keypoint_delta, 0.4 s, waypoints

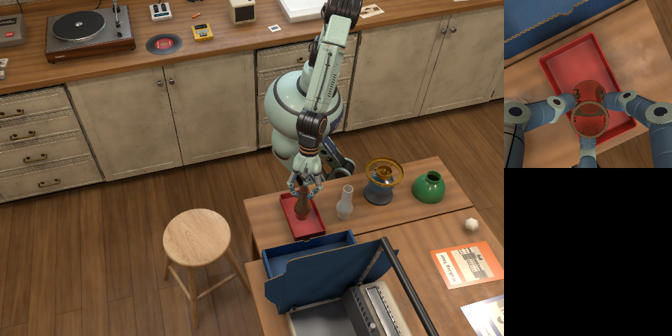R 135 1216 957, -6 95 -31, -75 16 64, 33, tips 0 -24 147, 23 13 146, -21 12 146. Base. Camera 2130, -2 75 66, 100 3 0

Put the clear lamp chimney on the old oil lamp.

R508438506528494475471506523t500480500i514508500m483510500 B500500500
